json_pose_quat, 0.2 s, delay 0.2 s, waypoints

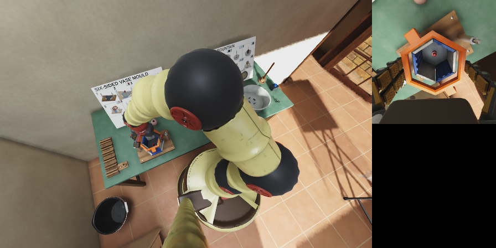R 331 310 138, 0 0 -100, -36 -93 -1, 120. Camera 33 180 903, 40 -11 -91, -26 -97 0
{"arm": {"position": [0.331, 0.310, 0.138], "rotation": [0.003, -0.983, 0.181, -0.002], "gripper": 0.120}}

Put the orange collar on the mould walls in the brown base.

{"arm": {"position": [0.330, 0.310, 0.122], "gripper": 0.108}}
